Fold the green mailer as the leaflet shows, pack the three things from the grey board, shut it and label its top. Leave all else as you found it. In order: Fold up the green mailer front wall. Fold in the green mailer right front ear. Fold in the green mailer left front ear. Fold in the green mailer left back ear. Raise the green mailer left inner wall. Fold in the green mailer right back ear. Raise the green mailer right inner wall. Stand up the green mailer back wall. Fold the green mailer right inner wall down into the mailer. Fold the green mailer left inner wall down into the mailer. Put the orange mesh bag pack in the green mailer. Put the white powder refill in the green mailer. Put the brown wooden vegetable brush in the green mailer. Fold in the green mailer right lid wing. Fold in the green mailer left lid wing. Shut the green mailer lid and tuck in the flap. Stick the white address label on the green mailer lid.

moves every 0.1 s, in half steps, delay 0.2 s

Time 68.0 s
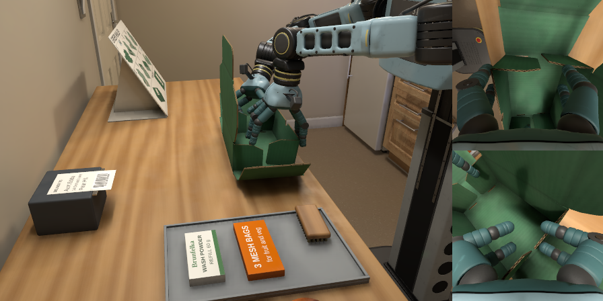C526 R508595498462567436424517562034t519475609i519525609m481525610r481475609e565553600 L525591454488599498402488485107t519561631i519439631m481438631r481561631e582524399

Rm500499500
hold
hold
L499500498499500506500
L500494500499500513500t500498501m500501500
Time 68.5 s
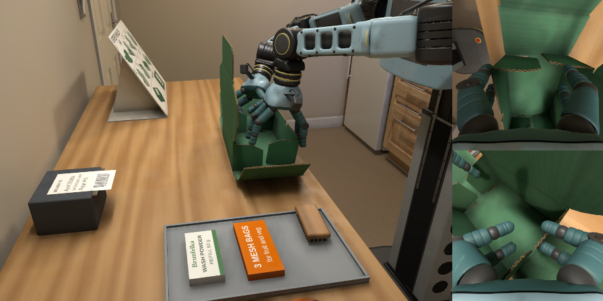C526 R508595498462567436424516562034t519475609i519526610m481526610r481475609e565553600 L525592455487599498402487485107t519562631i519439631m481439631r481561631e582524399

Rm500498499 L497492499
Ri500516506 L492494498t500505500i500495500m500496500r500505500
Ri500515506 L490498499m500495501
L493502500501500497500m500495500r500504500
L496506500500500493500m500497500
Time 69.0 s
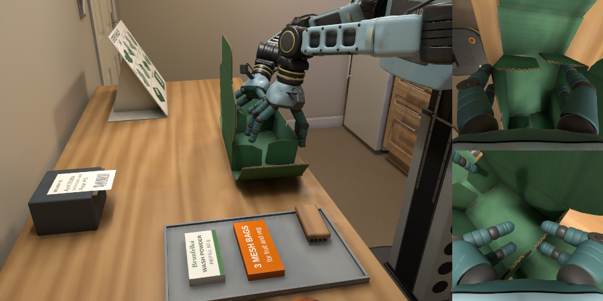C526 R508595498462567436424516562034t519475609i519525610m481526610r481475609e565553600 L525590454481598497403481485110t519563632i519437631m481437631r481564631e583523398

Rm500498499 L496510500502500489500e492498510
L496512500501500487500
L496510500501500490500m500501501
Ri500515505 L494508499
L492510498t500497500i500502500m500503501r500498500
